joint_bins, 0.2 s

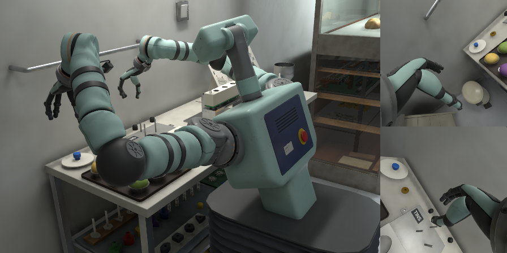R joints 123 44 -68 85 107 -97 82, 628 1 188, -1 -1 -100, 96 29 -1, 41, tips 13 12 104, 20 66 105, 5 66 105. L joints 132 123 -68 116 140 -114 67, 419 422 272, 0 0 -100, -100 -9 0, 81, tips 13 10 103, 18 -89 104, 3 -90 105. Torso joints 91. Base. Camera -380 952 592, 57 -74 -37, -80 -60 -4

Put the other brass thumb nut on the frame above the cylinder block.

132 97 130 92 121 135 108 130 128 128 128 128 128 128 128 128 128 128 128 128 128 128 128 128 255 128 128 128 128 128 128 128 128 128 128 128 128 128
